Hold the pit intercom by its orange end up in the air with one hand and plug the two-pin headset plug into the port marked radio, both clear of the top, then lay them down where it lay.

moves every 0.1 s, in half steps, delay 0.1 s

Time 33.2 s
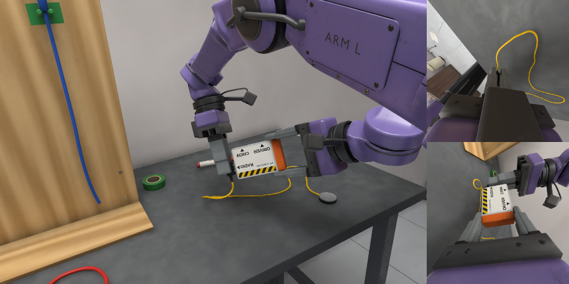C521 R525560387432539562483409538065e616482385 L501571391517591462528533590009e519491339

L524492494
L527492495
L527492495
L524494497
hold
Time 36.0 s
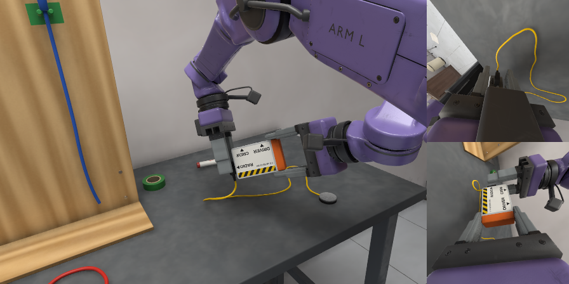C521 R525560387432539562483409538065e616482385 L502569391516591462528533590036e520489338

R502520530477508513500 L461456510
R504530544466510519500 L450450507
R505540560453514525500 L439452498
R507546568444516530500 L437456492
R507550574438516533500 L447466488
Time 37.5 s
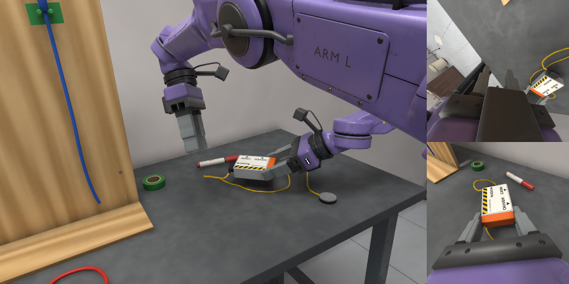C521 R527586422421551535535490593065e647524406 L487556391516591462528533590036e515495338

R501536510
R500524500
R499514498
R500506497
hold
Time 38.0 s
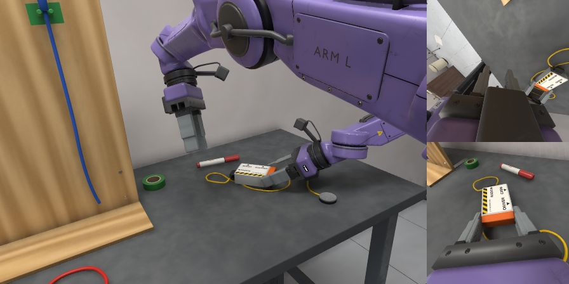C521 R528593425420550533538499593065e648531404 L487556391516591462528533590036e515495338

hold
hold
hold
R500504500500498497521
hold
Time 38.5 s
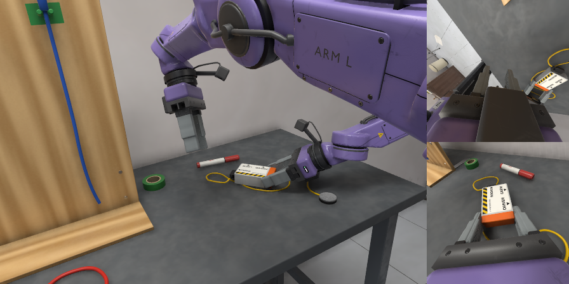C521 R528593425420549533538500592069e649532404 L487556391516591462528533590036e515495338

hold
hold
R502498499
R505494496
R509486495
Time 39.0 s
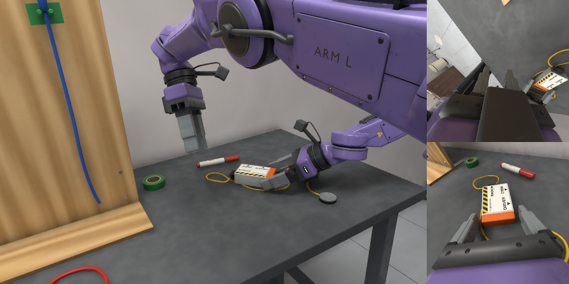C521 R528593425420550533537499593086e648531404 L487556391516591462528533590036e515495338

R519474491
R528458489
R538440485
R539428484
R539422484
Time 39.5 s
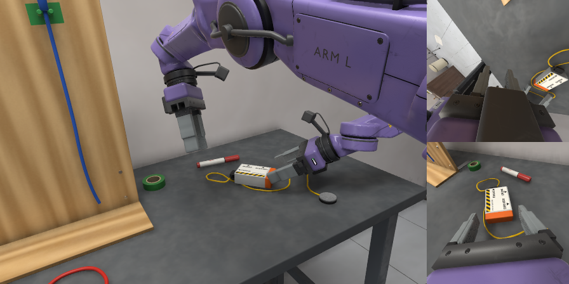C521 R532586423420550533537499593086e653527406 L487556391516591462528533590036e515495338

R533426487
R525440489
R516458491
R509478495
hold
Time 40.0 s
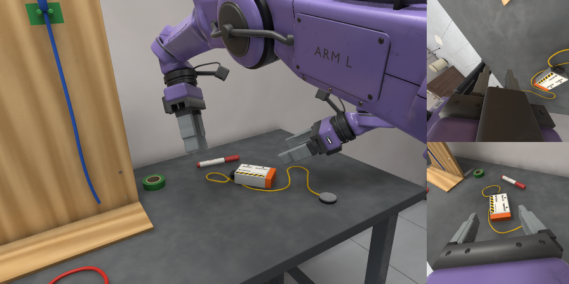C521 R538573421420550533537499593086e661517407 L487556391516591462528533590036e515495338

hold
hold
hold
hold
hold
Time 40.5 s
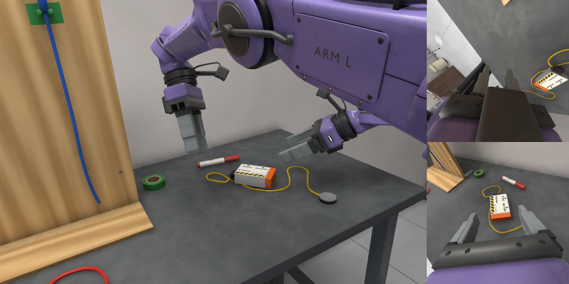C521 R539573420420550533537499593086e661516407 L487556391516591462528533590036e515495338

hold
hold
hold
hold
hold
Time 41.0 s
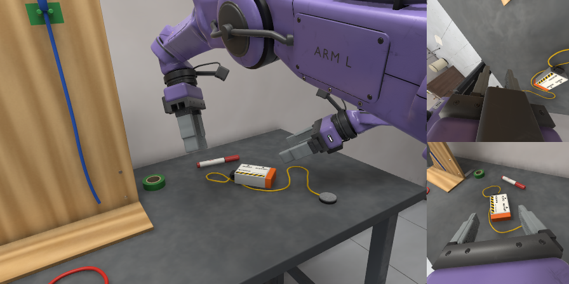C521 R539573421420550533537499593086e661516407 L487556391516591462528533590036e515495338

done
